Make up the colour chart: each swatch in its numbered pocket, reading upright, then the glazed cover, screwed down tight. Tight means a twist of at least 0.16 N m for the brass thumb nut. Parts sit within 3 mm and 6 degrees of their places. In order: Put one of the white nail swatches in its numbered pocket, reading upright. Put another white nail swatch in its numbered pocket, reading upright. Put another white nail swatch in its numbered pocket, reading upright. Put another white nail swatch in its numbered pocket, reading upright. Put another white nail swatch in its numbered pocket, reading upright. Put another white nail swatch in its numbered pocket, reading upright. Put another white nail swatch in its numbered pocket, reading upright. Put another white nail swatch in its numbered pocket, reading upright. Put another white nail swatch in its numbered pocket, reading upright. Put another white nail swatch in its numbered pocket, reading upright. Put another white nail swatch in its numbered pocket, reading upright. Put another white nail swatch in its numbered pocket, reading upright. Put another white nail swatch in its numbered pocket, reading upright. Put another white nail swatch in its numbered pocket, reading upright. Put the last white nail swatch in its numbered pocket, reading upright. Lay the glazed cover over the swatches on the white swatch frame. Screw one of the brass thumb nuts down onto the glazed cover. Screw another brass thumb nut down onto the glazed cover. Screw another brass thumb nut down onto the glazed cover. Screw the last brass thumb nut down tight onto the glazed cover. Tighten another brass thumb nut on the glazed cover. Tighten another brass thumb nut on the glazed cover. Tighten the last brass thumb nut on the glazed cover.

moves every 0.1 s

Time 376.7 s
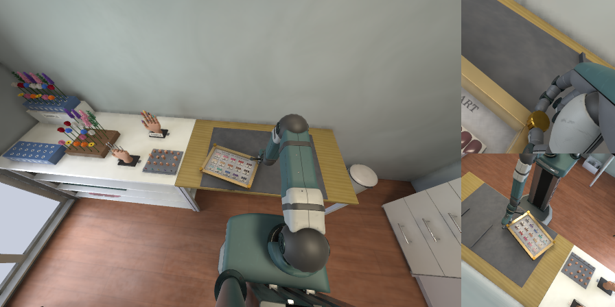C556 R546733396483598505527500596009t513530607i520563608m507544563e549597341

hold
hold
Rt504507497i500493497
Rt499500500i500499500m500499501
Rt499498500i500502500
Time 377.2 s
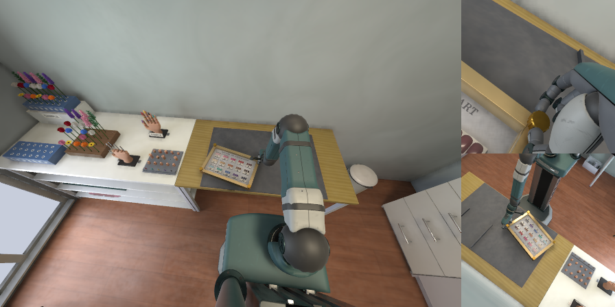C556 R546733396482598505529500596010t513529607i519563608m507545563e550597342

Rt499495500i500504500
Rt500495501i500504500
Rt500497500i500503500
Rt501500500i500502500m500500502
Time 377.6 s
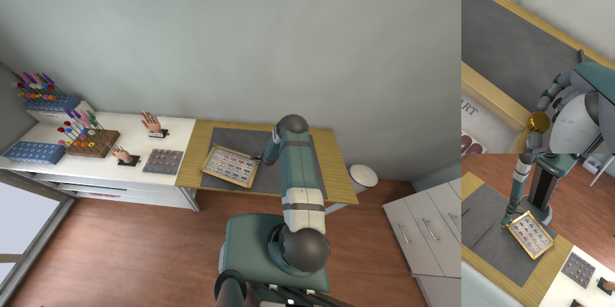C556 R546733396482598505529500596016t513525607i519567608m507544563e550597341

hold
Ri499501500m500500503
Rt501500500
R500500500499492494500
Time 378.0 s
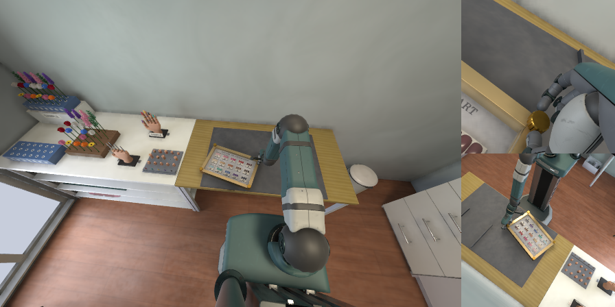C556 R546733396482598505528500596016t514526607i519569608m507544566e550597341

R500500500497477483500
R499499501498465474500m500499501
R499499500500460471500t501500500m500499503
R499499500502468476500t502500500i499500500m500499505
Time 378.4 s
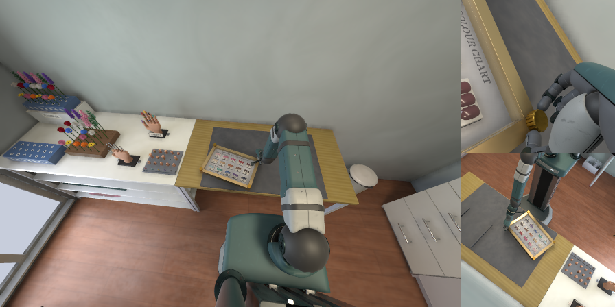C556 R547733396516599504481499598016t514525607i518569608m507543568e548596341

R499500500501483487500m500500505
Rt502500500m500500504
hold
Rm499500502
Rt501505500i500495500
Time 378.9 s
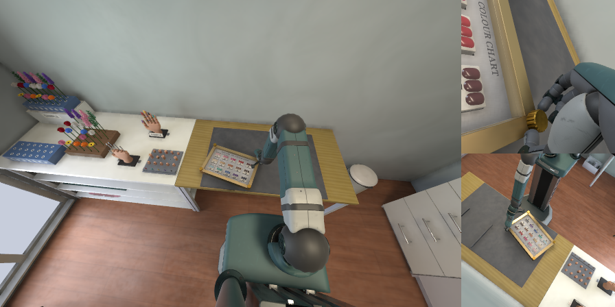C556 R547733396522597506472500596016t517525607i517569608m506543573e547596341

hold
Ri501494500
Rt500498499i501494499
Rt500498499i500499499
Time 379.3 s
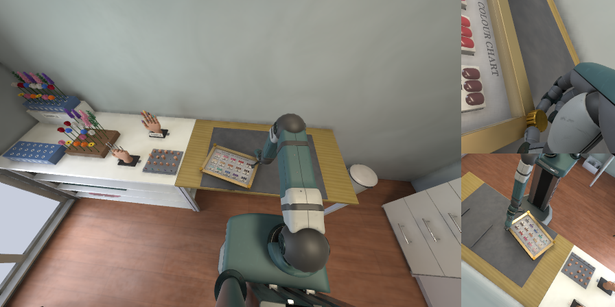C556 R547733396522597506472500596011t517528607i518564609m506543574e547596341

R500500500500500500500t501504497i501494496m500500499
Rt501511496i502490495m501500497
Rt500508497i501492496
Ri501491495m500500497
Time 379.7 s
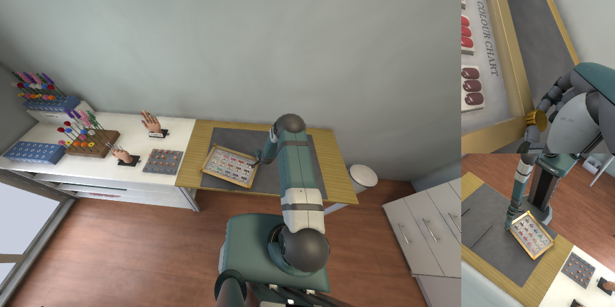C556 R548733396522597506473500596010t518529606i518563608m506543572e547596341

Rt500509496i502489494m500500497
Rt500510496i502488494m500500497
Rt501511495i503487493m500500497
R499500500500504503500t501512495i503486492m500500497
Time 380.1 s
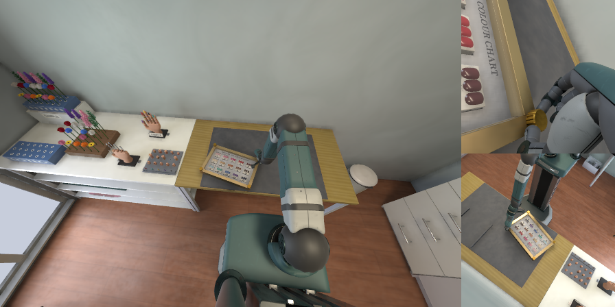C556 R548733396522597506473500596009t518529606i518564608m506543568e547596341

R499500500498511509500t501514494i503484492m500500497
R499500500498517513500m500500497
R500500500498520515500
R500500500499521515500
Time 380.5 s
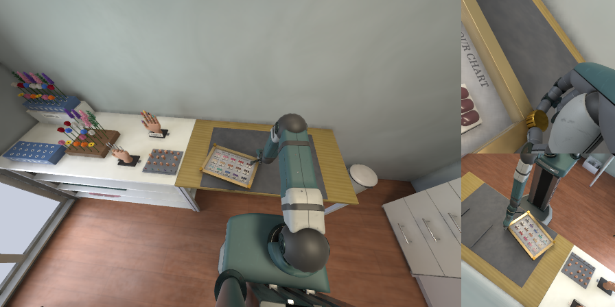C556 R547733396505600500497500600009t514530607i518563608m506543564e548596341

R500500500500521515500m500501498
R501500500502521515500
R501500500503520515500
R501500500503516512500
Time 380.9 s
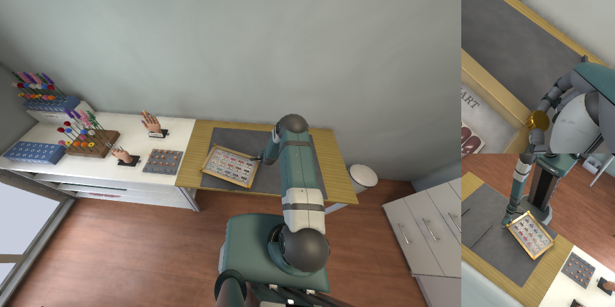C556 R546733396485599504524500597009t512530607i518563609m506544563e549597341

hold
R501500500500503502500
Rt508513493m500501500
hold
Rt505507497i502492496
Rt499500500i500499500m500499500
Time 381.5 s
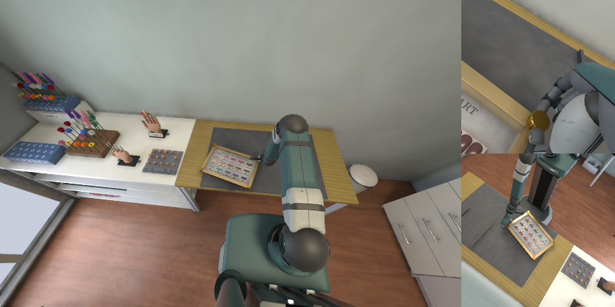C556 R546733396482598505529500596009t512530607i518563609m506545563e549597341

Rt499498500i499502500m500499500
Rt499495501i499504500
Rt501492501i499508499m500499503
Rt504492501m500499506
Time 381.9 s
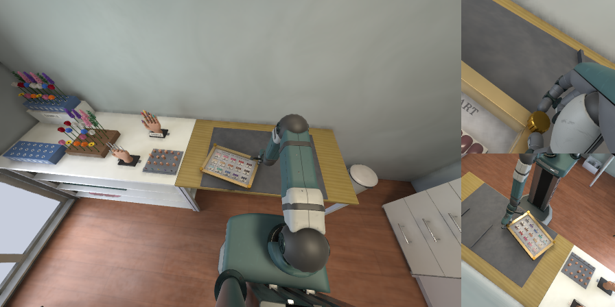C556 R546733396482598505529500596017t511524607i517569608m506544564e550597341

R501501500t506495500i500504499m500498507
Rt506498499m500500506
R500496500t505500498i500499499m500501506
R500487500t502501499i500499500
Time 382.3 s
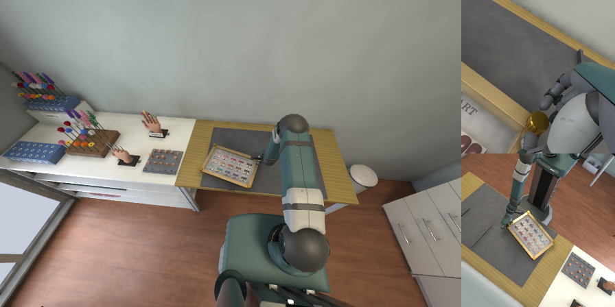C556 R546732396482598505529500596021t518521606i517571607m506543572e550597341

R493483498500497499500t500502500
R479486496500492497500t498502500
R461492493501484494500
R444497490501477492500t499501500
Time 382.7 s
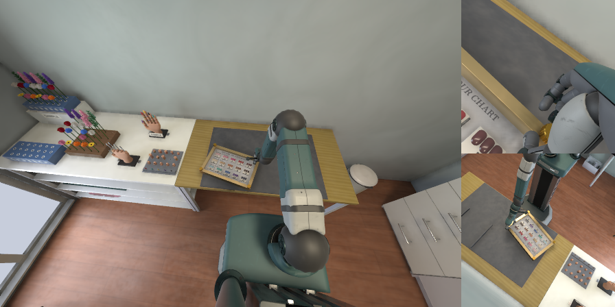C556 R539727394486599504518499598019t517523606i517571608m506544574e545591340

R432499488502473490500
R427499487502471490500
R425499486503470489500
R425500486503470490500
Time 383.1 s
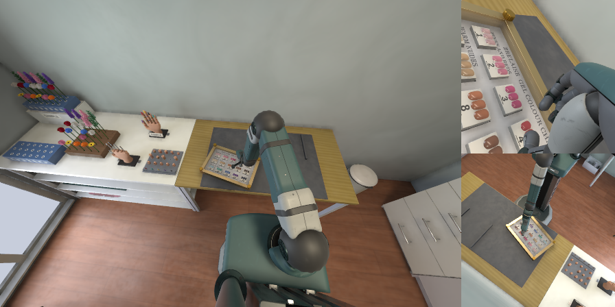C556 R508727388501600505472495596019t517523606i517571608m506544574e528590338

R425500486504470490500
R425500485505470490500
R424500485505471491500
R424500484505472491500
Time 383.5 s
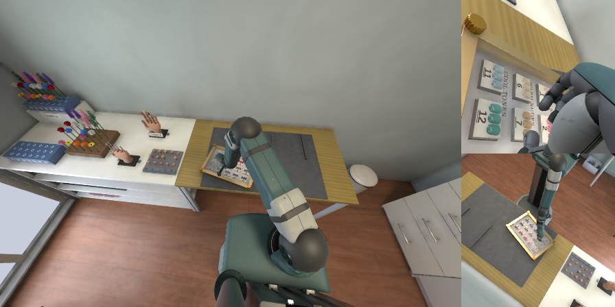C556 R483727383510599513439496579019t517523606i517571608m506544574e510592332

R425500485506472491500
R427500485507473492500
R438502487506477493500
R453508489505483495500
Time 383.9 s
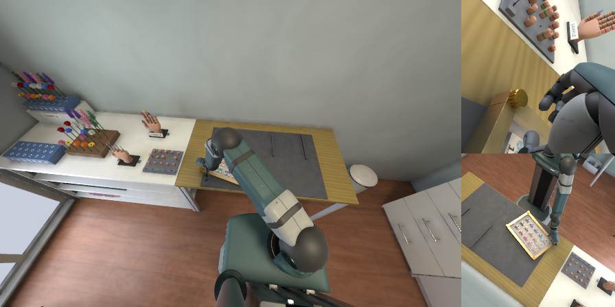C556 R453727378515595528413500549019t517523606i517571608m506544574e496595324

R472513493503490498500
R487515496
R496511498
R499506499500500500500
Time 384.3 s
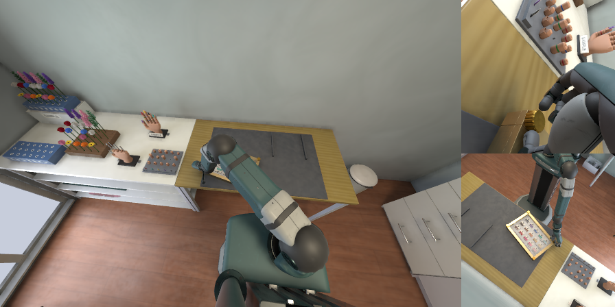C556 R448733376515594530410500544019t517523606i517571608m506544574e492602323

hold
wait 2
R501500499t501504500i501495500
R502500498
Rt501504500i501495500
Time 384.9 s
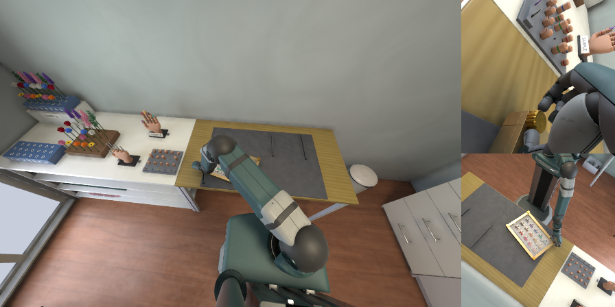C556 R448733376515594530410500543015t517526606i518567608m506544574e492602323

Rt500503500i500495500
Ri500495500
R500500500499501501500t499497500i500495500
R500500500495508503500t500501499i500497499
